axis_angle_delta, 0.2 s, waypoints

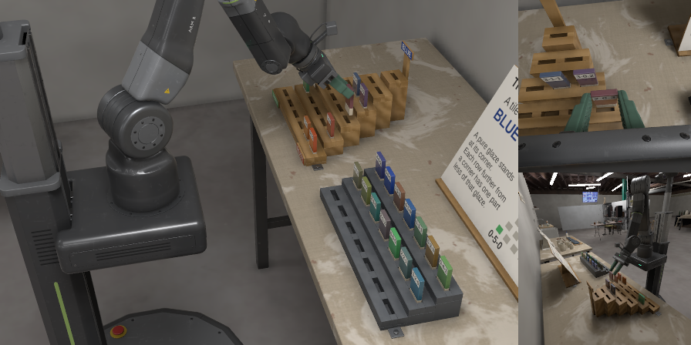R 554 184 970, 70 0 -71, 0 -100 1, 35. Base. Camera 89 -1206 1802, 14 79 -59, 98 -20 -3

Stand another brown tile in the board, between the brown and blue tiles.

position: -0.2 0.2 -0.8; rotation: 0.57 -0.82 0.01 0.6; gripper: 0.0
base: 0.0 0.0 0.0
